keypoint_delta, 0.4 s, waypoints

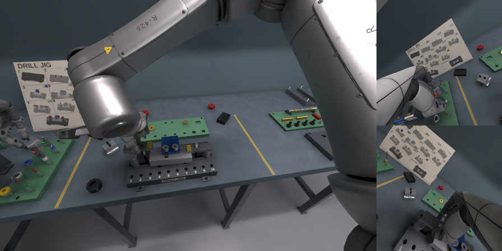R -154 336 291, 1 100 0, -16 0 99, 12, tips 15 31 134, 16 70 135, 7 48 68, -11 46 60. L -437 272 259, 0 100 0, 38 0 -93, 6, tips 16 -34 134, 17 -67 135, 7 -47 80, -11 -43 71. Base. Head -9 41. Camera 464, 0 66 75, 100 0 0

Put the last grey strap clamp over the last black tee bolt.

R504504503490500509494500487t501519494i503481494m500500500r500500500 L501500500497499504501499496t500500499i500500500m500500500r500500500 B501500500 E501500
